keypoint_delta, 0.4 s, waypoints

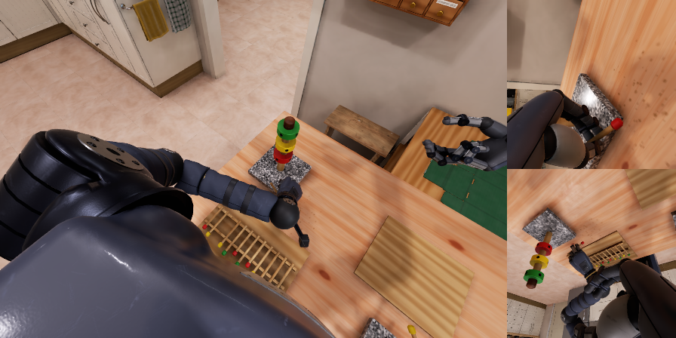R 378 345 289, -93 0 36, -11 95 -29, 42, tips 15 18 125, 24 76 126, 7 75 125, -9 40 66, -21 39 59. L 89 687 307, -37 85 37, -77 -6 -64, 3, tips 15 -38 125, 24 -56 126, 6 -55 126, -10 -42 56, -22 -42 51. Base. Head 38 59. Camera 762, 0 86 51, 100 0 0

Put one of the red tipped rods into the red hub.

R500500500t500499499i500501500r500500500l500500500 L530480514586509539576493533t501489497i499506498m499506497r500500500l501501501 B500500500
